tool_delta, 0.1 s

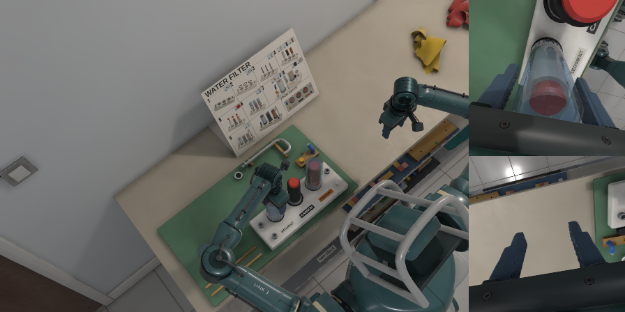R 327 1330 769, 0 100 0, -78 0 -62, 54. L -64 1423 575, 0 100 -1, 68 -1 -74, 70. Base. Camera 2393, -12 88 47, 99 13 0

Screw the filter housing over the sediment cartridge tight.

R500500500 L500500500500500500460 B500500500
